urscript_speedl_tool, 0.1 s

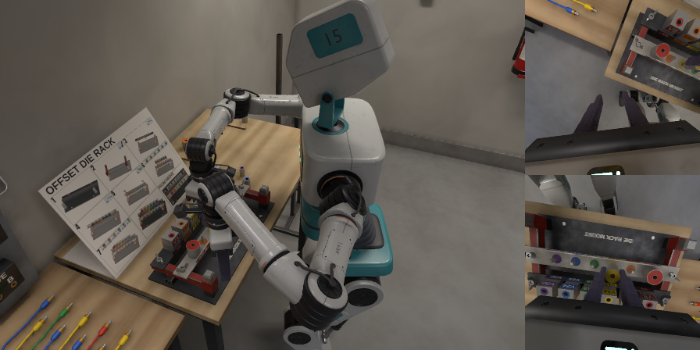R -175 885 878, 1 100 0, -39 0 -92, 31. L -103 812 634, 0 100 0, -13 0 99, 47. Base. Camera 1004, -1 63 77, 100 1 0

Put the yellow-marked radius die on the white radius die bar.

speedl(in_tool([-0.002, 0.002, 0.071, 0.00, 0.00, 0.00]), a=5) # right
rq_move(252) # right
speedl(in_tool([0.000, 0.000, 0.000, 0.00, 0.00, 0.00]), a=5) # left
rq_move(162) # left
set_base([0.000, 0.000, 0.00])
